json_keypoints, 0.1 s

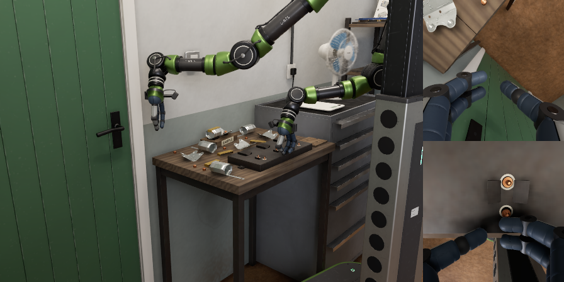R 275 212 31, 0 0 -100, 29 -96 0, 13, tips 0 -16 129, 12 15 131, -12 14 131. L 494 679 183, 0 0 -100, -77 64 0, 17, tips 0 17 146, 12 -17 147, -12 -17 147. Base. Camera -891 1354 558, 80 -53 -28, -56 -83 -2
{"right": {"points": [274.8, 212.4, 151.2, 269.8, 228.5, 31.3, 279.5, 196.4, 31.2], "thumb": [0.0, -15.9, 129.3], "index": [11.5, 14.9, 130.6], "middle": [-11.5, 14.5, 130.8]}, "left": {"points": [494.3, 679.8, 303.1, 479.7, 691.3, 183.1, 508.0, 667.5, 183.0], "thumb": [0.0, 17.4, 145.5], "index": [11.5, -16.7, 146.9], "middle": [-11.5, -16.8, 146.9]}, "base": [0.0, 0.0, 0.000]}

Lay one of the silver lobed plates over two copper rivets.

{"right": {"points": [278.7, 213.2, 151.2, 273.8, 229.3, 31.3, 283.5, 197.3, 31.2], "thumb": [0.0, -15.7, 129.2], "index": [11.5, 15.2, 130.4], "middle": [-11.5, 14.8, 131.0]}, "left": {"points": [494.2, 679.5, 303.3, 479.5, 691.2, 183.4, 508.1, 667.1, 183.3], "thumb": [0.0, 17.7, 145.4], "index": [11.5, -17.3, 146.5], "middle": [-11.5, -17.3, 146.5]}, "base": [0.0, -0.1, 0.000]}
